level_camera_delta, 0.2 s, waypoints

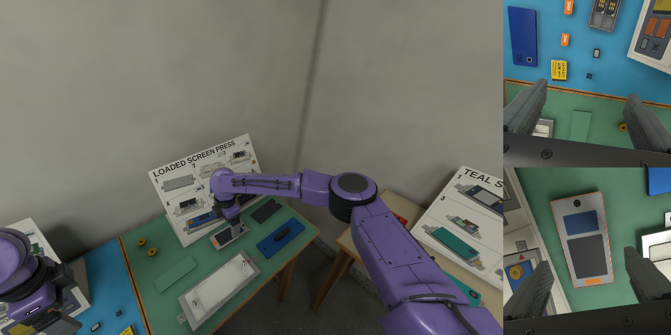R -83 596 427, 0 100 0, 59 0 -80, 84. L -394 493 145, 0 100 0, -64 0 77, 90. Base. Camera 669, 0 62 79, 100 0 0

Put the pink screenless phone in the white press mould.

R500511500 L500500500500500500500 B500500500
